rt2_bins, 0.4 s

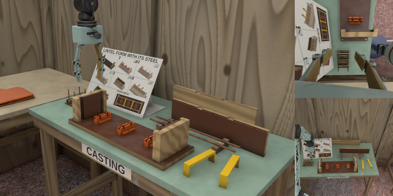R 628 -103 1030, -1 -2 -100, -99 15 0, 98. Base. Camera -268 -1282 1462, 70 63 -35, 67 -74 2

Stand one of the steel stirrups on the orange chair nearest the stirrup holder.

0 133 161 97 129 128 153 113 128 128 128
